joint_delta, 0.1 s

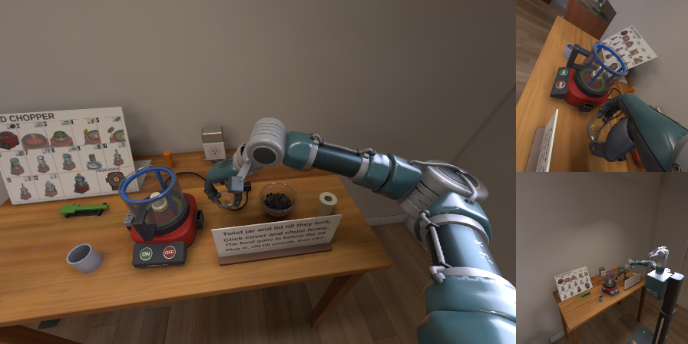R joints 80 40 -74 114 78 -65 13, 490 20 153, 1 1 -100, 50 86 1, 41, tips 15 15 124, 24 71 125, 6 72 125, -10 43 56, -22 42 51. Torso joints 689. Base. Camera 137 -15 557, 74 -11 -67, -15 -99 0

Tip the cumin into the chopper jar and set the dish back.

R554472515470550462498485t501516498i499491498m500492498r500501500l501499500 B500500500
